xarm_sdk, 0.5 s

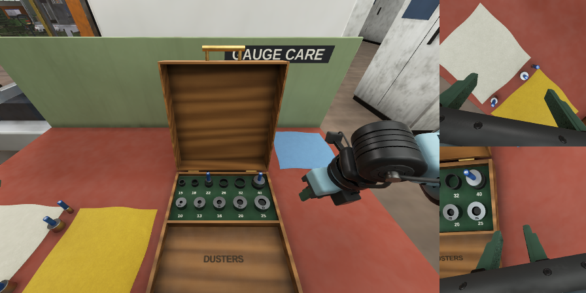R 406 -234 151, 26 4 -96, 17 -99 1, 34. L 353 540 228, 21 12 -97, 53 -85 1, 110. Base. Head 0 41. Camera 175 0 517, 75 0 -66, 0 -100 0
right.set_servo_cartesian([405.5, -234.0, 151.4, 179.5, -15.4, 9.9])
right.set_gripper_position(264)
left.set_servo_cartesian([352.6, 539.8, 227.6, 179.2, -14.1, 32.4])
left.set_gripper_position(850)
base.move(0.0, 0.0, 0.0)
head.move(0.2, 41.3)

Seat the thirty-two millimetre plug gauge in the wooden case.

right.set_servo_cartesian([405.8, -234.1, 151.6, 179.5, -15.4, 9.9])
left.set_servo_cartesian([362.9, 527.0, 163.2, 179.2, -13.9, 27.9])
base.move(-0.2, -0.1, 0.0)
